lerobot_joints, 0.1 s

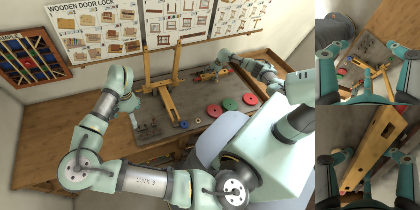R joints 45 57 -51 55 89 -77 40, 519 -592 849, 19 -9 -98, 89 -40 20, 78, tips 0 -47 146, 41 24 146, -40 23 146. L joints 104 45 -90 106 -119 119 66, 473 226 1169, 0 0 -100, 71 70 0, 100, tips 0 58 147, 50 -29 147, -50 -29 147. Torso joints 476. Base. Camera 133 383 1780, 40 -39 -83, -68 -73 2
{"right_j1.pos": 44.7, "right_j2.pos": 56.5, "right_j3.pos": -50.8, "right_j4.pos": 55.3, "right_j5.pos": 88.9, "right_j6.pos": -76.6, "right_j7.pos": 39.9, "right_grip.pos": 55, "right_thumb_x.pos": 0.0, "right_thumb_y.pos": -46.9, "right_thumb_z.pos": 146.4, "right_index_x.pos": 40.6, "right_index_y.pos": 23.7, "right_index_z.pos": 146.1, "right_middle_x.pos": -40.2, "right_middle_y.pos": 23.2, "right_middle_z.pos": 146.5, "left_j1.pos": 103.8, "left_j2.pos": 45.2, "left_j3.pos": -90.0, "left_j4.pos": 106.0, "left_j5.pos": -118.6, "left_j6.pos": 119.4, "left_j7.pos": 65.7, "left_grip.pos": 70, "left_thumb_x.pos": 0.0, "left_thumb_y.pos": 58.4, "left_thumb_z.pos": 146.6, "left_index_x.pos": 50.2, "left_index_y.pos": -28.8, "left_index_z.pos": 147.0, "left_middle_x.pos": -50.2, "left_middle_y.pos": -28.7, "left_middle_z.pos": 147.0, "t1.pos": 476.4, "forward.pos": 0.0, "left.pos": 0.0, "turn_left.pos": 0.0}

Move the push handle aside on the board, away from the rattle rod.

{"right_j1.pos": 44.7, "right_j2.pos": 56.4, "right_j3.pos": -50.8, "right_j4.pos": 54.9, "right_j5.pos": 88.6, "right_j6.pos": -76.3, "right_j7.pos": 39.6, "right_grip.pos": 55, "right_thumb_x.pos": 0.0, "right_thumb_y.pos": -47.1, "right_thumb_z.pos": 146.5, "right_index_x.pos": 40.8, "right_index_y.pos": 23.9, "right_index_z.pos": 146.1, "right_middle_x.pos": -40.5, "right_middle_y.pos": 23.3, "right_middle_z.pos": 146.5, "left_j1.pos": 103.8, "left_j2.pos": 45.2, "left_j3.pos": -90.0, "left_j4.pos": 106.0, "left_j5.pos": -118.6, "left_j6.pos": 119.4, "left_j7.pos": 65.7, "left_grip.pos": 71, "left_thumb_x.pos": 0.0, "left_thumb_y.pos": 58.9, "left_thumb_z.pos": 146.6, "left_index_x.pos": 50.5, "left_index_y.pos": -28.9, "left_index_z.pos": 147.0, "left_middle_x.pos": -50.5, "left_middle_y.pos": -28.9, "left_middle_z.pos": 147.0, "t1.pos": 476.4, "forward.pos": 0.0, "left.pos": 0.0, "turn_left.pos": 0.0}
